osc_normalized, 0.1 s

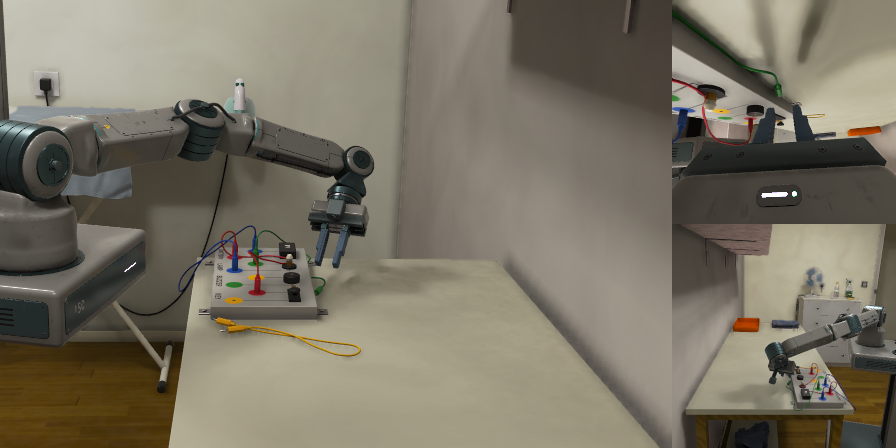R 473 389 61, -8 -72 -69, 99 -11 0, 25. Camera 747 -1270 605, -15 95 -27, 99 17 4

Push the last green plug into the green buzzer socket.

[-0.002, -0.002, -0.007, -0.004, 0.001, 0.001, 0.55]
